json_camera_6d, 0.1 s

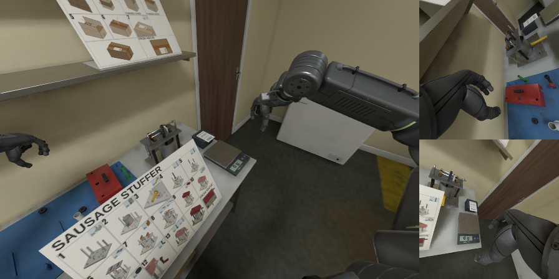R 161 -59 482, -1 77 64, -23 -63 74, 38, tips 13 5 105, 13 74 105, 6 36 62, -9 34 55, -18 33 50. L -530 58 438, -21 70 68, -7 68 -73, 34, tips 13 -16 104, 20 -62 105, 5 -62 105, -8 -34 56, -18 -33 50. Base. Head -13 40. Camera 730, 0 -77 -64
{"right": {"position": [0.161, -0.059, 0.482], "rotation": [-0.972, 0.145, -0.184, -0.234, -0.627, 0.743], "gripper": 0.038, "thumb": [0.013, 0.005, 0.105], "index": [0.013, 0.074, 0.105], "middle": [0.006, 0.036, 0.062], "ring": [-0.009, 0.034, 0.055], "little": [-0.018, 0.033, 0.050]}, "left": {"position": [-0.530, 0.058, 0.438], "rotation": [0.975, 0.201, 0.090, -0.074, 0.684, -0.726], "gripper": 0.034, "thumb": [0.013, -0.016, 0.104], "index": [0.020, -0.062, 0.105], "middle": [0.005, -0.062, 0.105], "ring": [-0.008, -0.034, 0.056], "little": [-0.018, -0.033, 0.050]}, "base": [0.000, 0.000, 0.000], "head": [-0.236, 0.697]}

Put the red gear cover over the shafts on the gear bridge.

{"right": {"position": [0.161, -0.059, 0.483], "rotation": [-0.972, 0.143, -0.185, -0.234, -0.627, 0.743], "gripper": 0.038, "thumb": [0.013, 0.005, 0.105], "index": [0.013, 0.074, 0.105], "middle": [0.005, 0.037, 0.062], "ring": [-0.009, 0.033, 0.055], "little": [-0.018, 0.033, 0.049]}, "left": {"position": [-0.529, 0.057, 0.439], "rotation": [0.975, 0.202, 0.091, -0.074, 0.685, -0.725], "gripper": 0.033, "thumb": [0.013, -0.016, 0.104], "index": [0.020, -0.062, 0.106], "middle": [0.005, -0.062, 0.105], "ring": [-0.008, -0.034, 0.055], "little": [-0.017, -0.033, 0.050]}, "base": [-0.004, 0.006, -0.022], "head": [-0.235, 0.697]}
